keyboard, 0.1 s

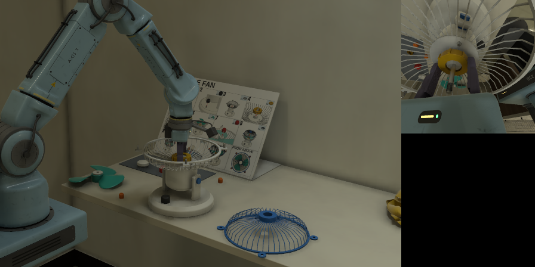R -45 580 1601, 0 100 0, -13 0 -99, 52. Camera 735, 1 30 95, 100 -2 0

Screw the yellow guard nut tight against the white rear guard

> a2 w1 e6 x9
